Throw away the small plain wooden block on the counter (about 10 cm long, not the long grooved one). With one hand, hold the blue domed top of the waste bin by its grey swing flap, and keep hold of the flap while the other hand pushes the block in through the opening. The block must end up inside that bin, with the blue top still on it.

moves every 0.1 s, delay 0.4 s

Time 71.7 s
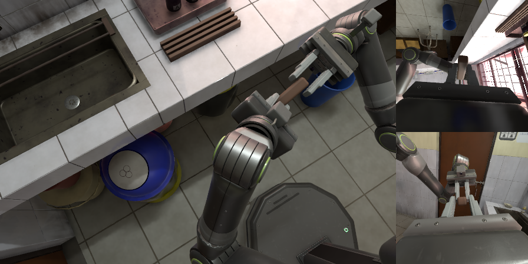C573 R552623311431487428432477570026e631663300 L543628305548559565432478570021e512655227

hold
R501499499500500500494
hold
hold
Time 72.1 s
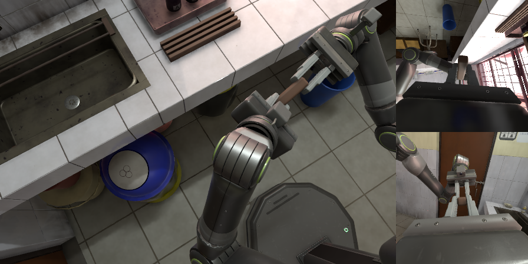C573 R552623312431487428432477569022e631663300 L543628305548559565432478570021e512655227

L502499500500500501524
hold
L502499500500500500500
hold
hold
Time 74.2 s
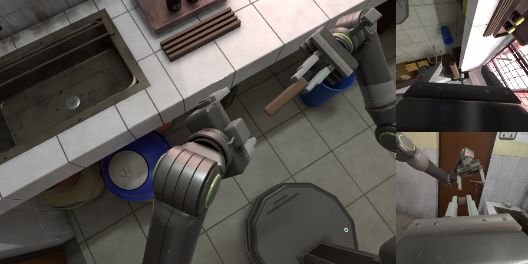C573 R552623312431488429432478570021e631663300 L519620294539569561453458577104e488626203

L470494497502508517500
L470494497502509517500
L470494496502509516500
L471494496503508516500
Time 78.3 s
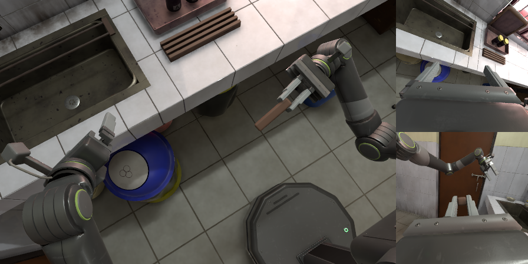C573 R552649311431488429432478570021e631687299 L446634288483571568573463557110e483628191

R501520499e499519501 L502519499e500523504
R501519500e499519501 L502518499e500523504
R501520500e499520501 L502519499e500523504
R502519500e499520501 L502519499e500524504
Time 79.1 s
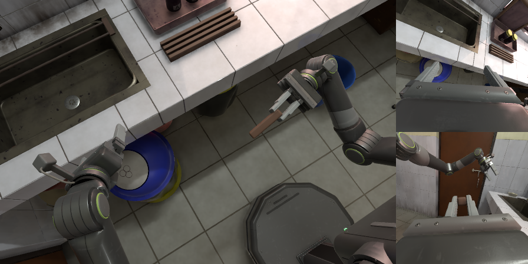C573 R552668311431488429432478570021e631706300 L447652288483571568573463557110e483646192

R502520499e499520501 L502520499e500524503
R501519500e499520501 L501519499e500523504
R501520500e499520501 L501519499e500523504
R501520500e499520501 L502519500e500524504
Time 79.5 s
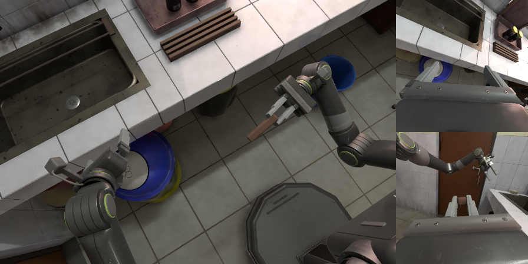C573 R552677311431488429432478570021e631715300 L446661288483571568573463557110e483655192

R502519500e499520501 L502519500e500524504
R502519500e499520501 L501519499e500523504
R501519499e499520501 L501519499e500523503
R501519499e499520501 L502519499e500523503
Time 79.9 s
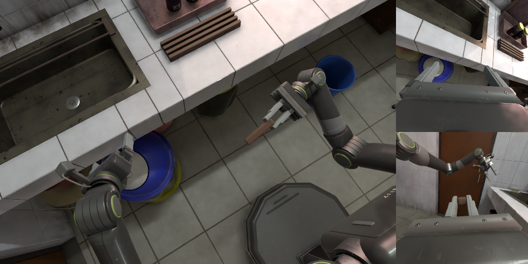C573 R552686311431488429432478570021e631724300 L446670288483571568573463557110e483664192

R501517500e499520502 L502516500e499522504
R501513500e498518503 L501513499e499520505
R502509500e499513502 L501509499e499515505
R502506499e500506500 L501505499e500509504
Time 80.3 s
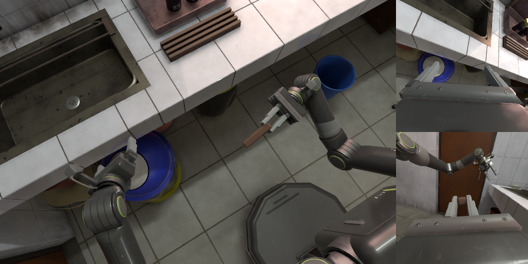C573 R552695311431488429432478570021e631733300 L446679288483571568573463557110e483674192

hold
hold
R501500500 L502500500
hold
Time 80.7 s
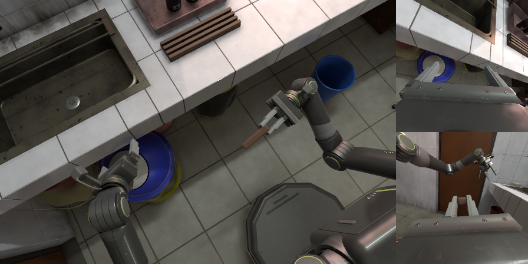C573 R552700311431488429432478570021e631741300 L446685288483571568573462557110e482681192

hold
L501500499
R501502500e499502501 L501502499e500505503
R501506500e499506501 L502505499e500509503
R501510500e499510501 L502509500e500513503
R501513499e499514500 L501513500e500517503
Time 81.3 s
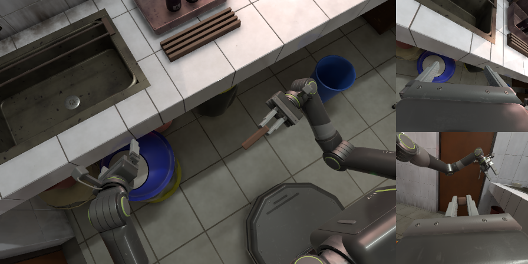C573 R552700311431488429432478570021e631741300 L446685288483571568573463557110e482681192

R501516499e499518500 L501516499e500520503
R501520500e500520500 L501520499e500523503
R501523500e500521500 L501523499e500524502
R501525500e501522499 L502525500e501526502
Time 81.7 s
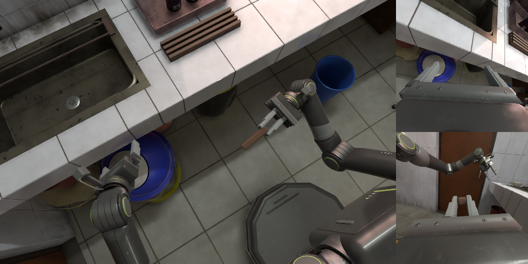C573 R552703311431488429432478570021e631744300 L447687288483571568573463557110e483684192

R501524499e500522499 L502523500e500525502
R501521499e500521500 L501520499e500523503
R501520500e500520500 L501520499e500523503
R501519500e500519501 L501519499e500523503
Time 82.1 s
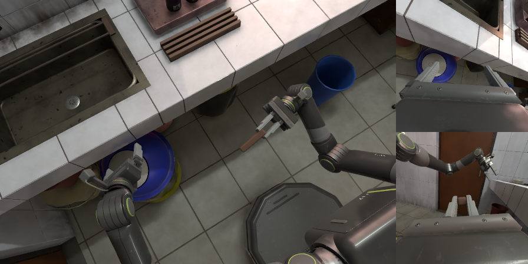C573 R552712311431488429432478570021e631752300 L446697288483571568573463557110e483693192

R502519500e500520501 L501519500e500523503
R502518500e500520501 L501518500e500522503
R501520500e500520500 L502519500e500523503
R501520499e499520500 L502519499e500522503
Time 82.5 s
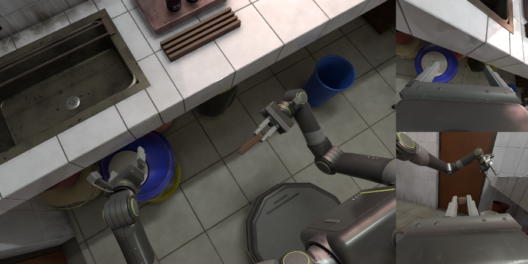C573 R552723311431488429432478570021e631762300 L446707288483571568573463557110e483702192

R501520499e499520500 L501520499e500523502
R501519500e499520501 L501519499e500523503
R501521500e500521501 L501520500e500524503
R501520500e499521500 L501519500e500523503
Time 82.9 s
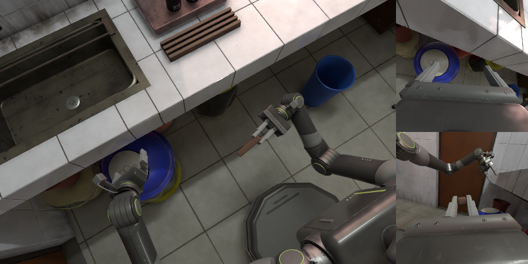C573 R552731311431488429432478570021e631771300 L447716288483571568573463557110e483711192

R501518500e499520501 L501518499e500522503
R501519500e499520501 L501519499e500523502
R501521500e500521500 L501520500e500524503
R501522499e500521499 L501521500e500524503
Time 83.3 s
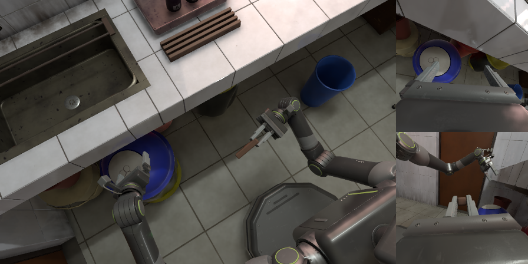C573 R552741311431488429432478570021e631780300 L447725288483571568573463557110e483721192

R501520499e499520500 L501519499e500523502
R501518500e499520501 L501519499e500522502
R501518500e499520501 L502519500e500523503
R501520500e500520500 L502520500e500523503
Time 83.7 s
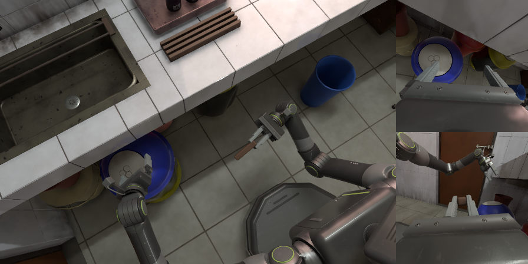C573 R552750311431488429432478570021e631789300 L446734288483571568573463557110e483730192

R500520500e500520500 L501519500e500522503
R500519500e499520500 L501518499e500522502
R501520499e499521500 L501519499e500523502
R501520499e500521500 L501520499e500523503
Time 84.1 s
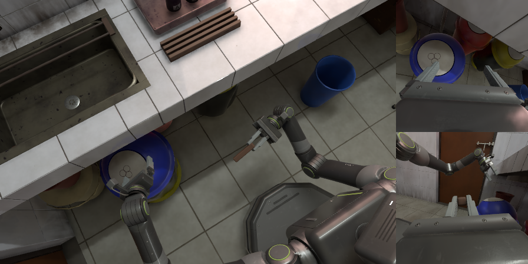C573 R552759311431488429432478570021e631798300 L447743288483571568573463557110e483739192

R501520500e500521500 L501520500e500523503
R501519500e500520501 L501518500e500522503
R501516500e499519502 L501515500e499521504
R501511500e499516502 L501511499e499517504
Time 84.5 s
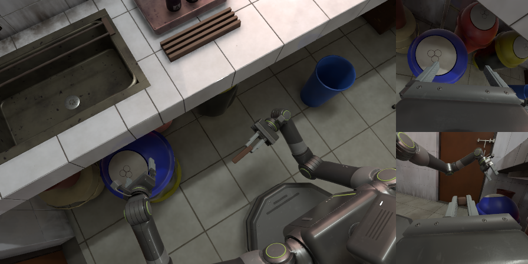C573 R552768311431488429432478570021e631807300 L447752288483571568573463557110e483748192

R501507500e499510501 L501507499e499511503
hold
hold
L498506501
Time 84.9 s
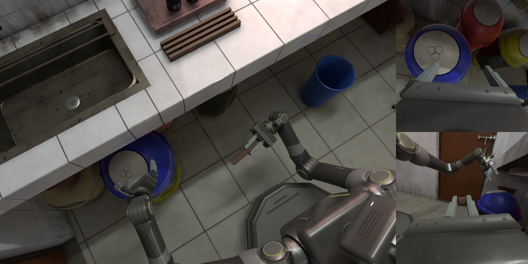C573 R552776311431488429432478570021e631816300 L447761288483571568573463557110e483757192

L495514502
L491522503
L488527504
L489529504
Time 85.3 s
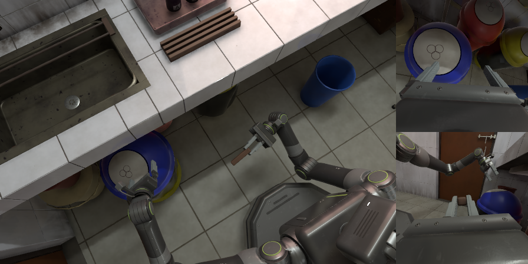C573 R552778311431488429432477570021e631819300 L447763288483571568573463557110e482759192

L491527504
L495523505500500501500
L499519506
L501517506
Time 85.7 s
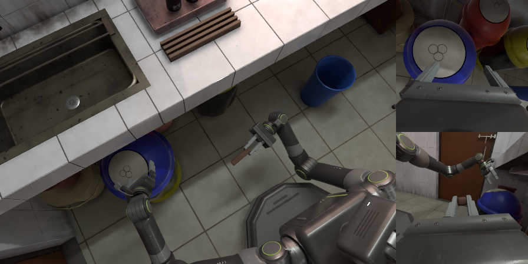C573 R552778311431488429432478570021e631819300 L443770289484571569573462557110e483765194

L502517506
L502516506500499500500
L501512505500498501500
L500500503498494503500
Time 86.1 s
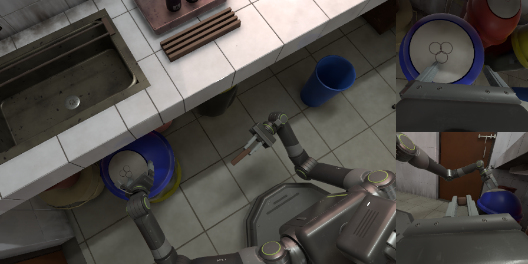C573 R552778311431488429432478570021e631819300 L440782292483571569574463556110e485772197

L499487500497489505500
L499478498496486506500
L498475497496485506500
L497475498496485507500
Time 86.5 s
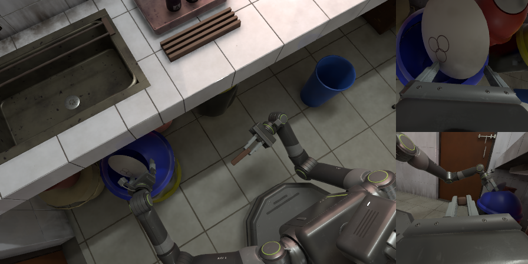C573 R552778311431488429432478570021e631819300 L440789294483571568573463557110e486777199

L496479497495485507500
L492489498495484507500
L488499499496484507500
L486506499496484507500
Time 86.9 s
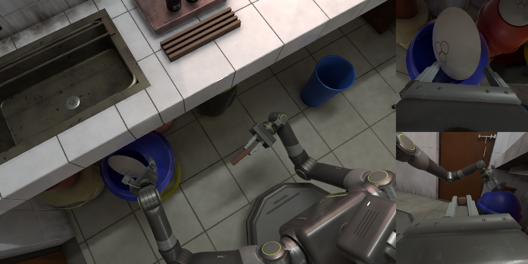C573 R552778311431488429432478570021e631819300 L439782294464572559563472572110e486776203

L486509499496484507500
L486510499496484507500
L486510499495485507500
L489507499496488506500
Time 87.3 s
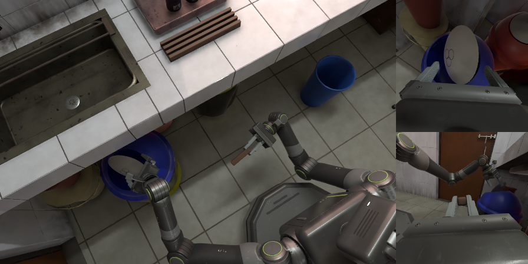C573 R552778311431488429432478570021e631819300 L436777293444571543546483587110e486779213

L493505499497492504500
L497502499499496502500
hold
hold
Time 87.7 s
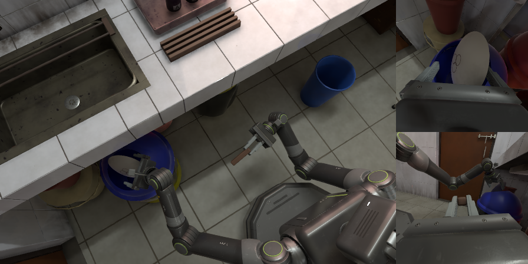C573 R552778311431488429432478570021e631819300 L429782293429566524525493596110e491786224

L501499500500500500493
hold
hold
hold
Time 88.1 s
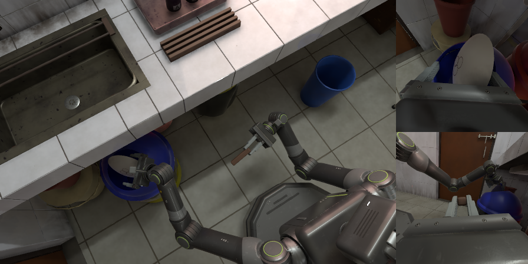C573 R552778311431488429432478570021e631819300 L427783293425564517518496598110e493788228

L501498500500500500493
hold
L500499500500500501493
hold
L501499499500500500493
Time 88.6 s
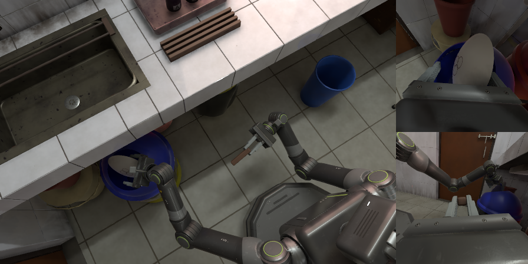C573 R552778311431488429432478570021e631819300 L427783293425565517518496598097e493788228

hold
L501498500500500500493
L501499500
L501499500500500500493
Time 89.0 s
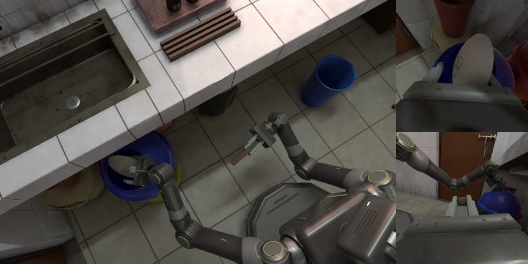C573 R552778311431488429432478570021e631819300 L427783293425564516518496598083e493788228

hold
L500498500500500500493
hold
L501499499500500500493
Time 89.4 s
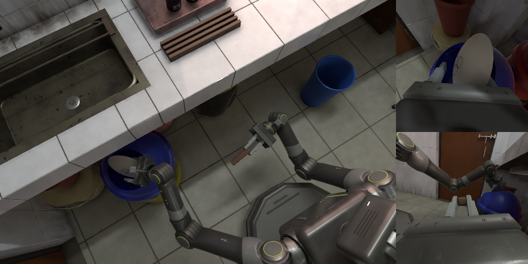C573 R552778311431488429432478570021e631819300 L427783293425564516518496598069e493788228

hold
L501499500500500501493
hold
L501499500500500500493
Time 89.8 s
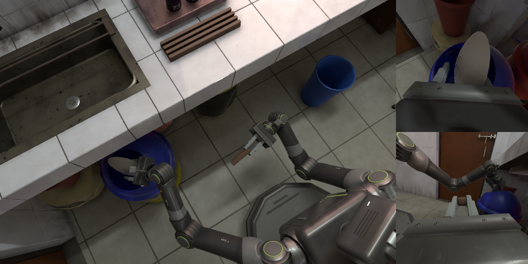C573 R552778311431488429432478570021e631819300 L427783293425565516518496598055e493788229

hold
L500498499500500500493
hold
L501499500500500500493
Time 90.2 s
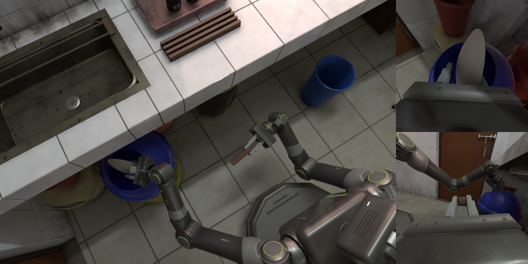C573 R552778311431488429432478570021e631819300 L427783293425564516518496598041e493788228

L501499500
L501499500500500500493
hold
L501498500500500500493
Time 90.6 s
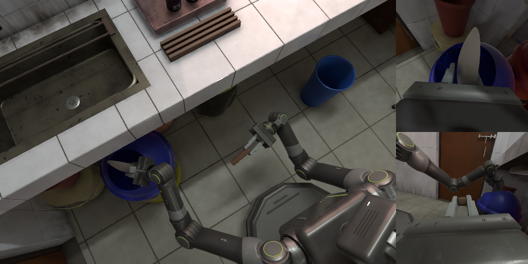C573 R552778311431488429432478570021e631819300 L427783293425564516518496598027e493788228

hold
L501498500500500500493
hold
hold
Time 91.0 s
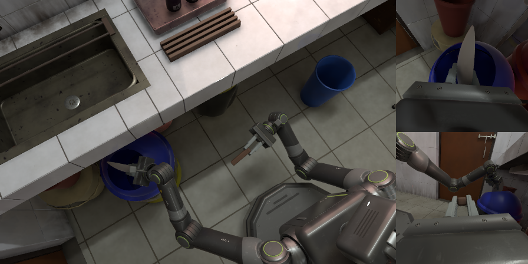C573 R552778311431488429432478570021e631819300 L427783293425564516518496598022e493788228

hold
hold
L500497500
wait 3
L503498500500500501500
L505497500
L508496500500500502500
